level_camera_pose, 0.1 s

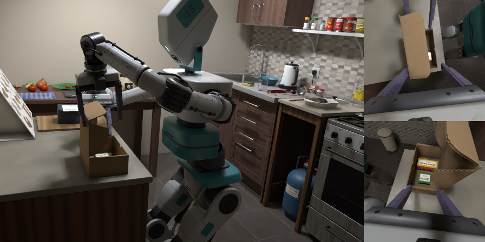R -300 452 1277, 24 81 -53, -91 0 -42, 83. L -243 332 1093, 8 98 21, 90 -16 41, 112. Base. Camera 1385, 2 28 96, 100 -9 0
R425613569524581447409500458083 L439583523508598521590484541112 B500500500

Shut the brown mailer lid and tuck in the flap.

R425616569524582448409500458084 L433583535516598508589482543112
